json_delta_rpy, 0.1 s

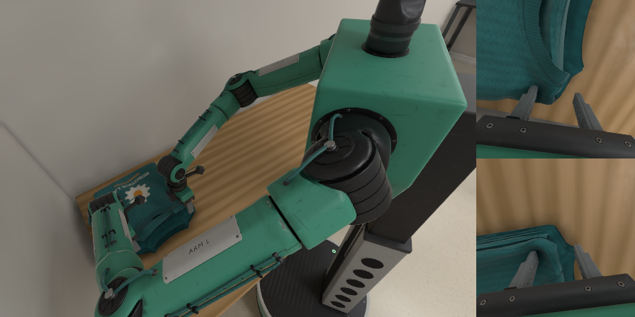R 548 129 88, 0 -1 -100, -91 42 0, 58. L 645 324 89, 0 1 -100, -90 43 0, 58. Base. Camera 121 537 884, 30 -63 -72, -92 -38 -5

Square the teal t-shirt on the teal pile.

{"right": {"position": {"x": -2.2, "y": 1.8, "z": -0.1}}, "left": {"position": {"x": -3.3, "y": 1.5, "z": -0.5}}}
